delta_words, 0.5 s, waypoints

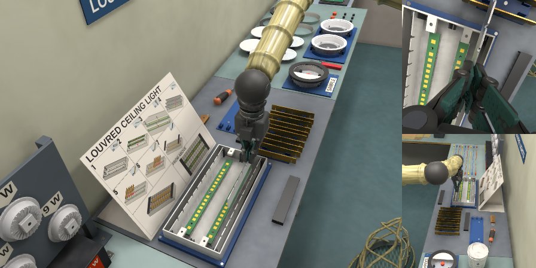R 91 695 693, 1 100 0, 90 -1 -44, 2. Camera 812, -5 66 75, 100 8 0

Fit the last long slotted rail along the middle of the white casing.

R left 97 down 12 near 74 cw 1 tipleft 1 close 2
